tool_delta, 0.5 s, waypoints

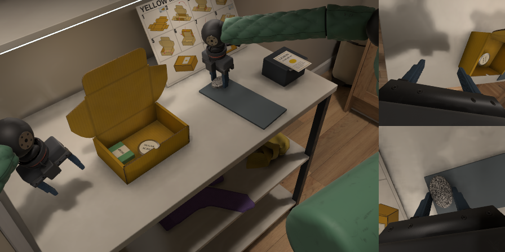R 85 818 1087, 10 99 9, 67 0 -74, 48. L -337 737 588, 25 94 23, 70 -34 63, 80. Camera 841, -2 69 72, 100 3 0

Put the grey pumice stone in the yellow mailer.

R507500452500500500494 L500500500
